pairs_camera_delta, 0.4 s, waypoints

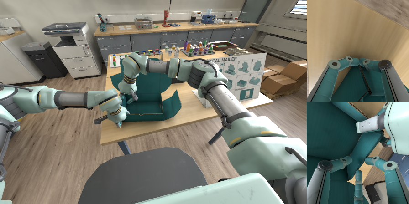R -170 -8 597, -36 65 67, -93 -24 -27, 35, tips 0 -25 147, 21 16 146, -20 15 146. L -183 104 585, -8 47 88, -88 -44 16, 4, tips 0 10 142, 6 -1 141, -13 -5 143. Base. Head -11 46. Camera 512, 0 -70 -72

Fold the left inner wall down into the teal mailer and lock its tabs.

R: position x=+1 y=+20 z=+18 rotation rx=-0.6 ry=+0.8 rz=-0.5 grip=-1 thumb thumb_x=+0 thumb_y=+0 thumb_z=+0 index index_x=+0 index_y=-5 index_z=+1 middle middle_x=-1 middle_y=-2 middle_z=+2 | L: position x=+1 y=+1 z=+1 rotation rx=-0.1 ry=-6.2 rz=+6.1 grip=-1 thumb thumb_x=+2 thumb_y=-19 thumb_z=-13 index index_x=-17 index_y=+10 index_z=-14 middle middle_x=+15 middle_y=+11 middle_z=-10 | base forward=+0 left=+0 turn_left=+0.0
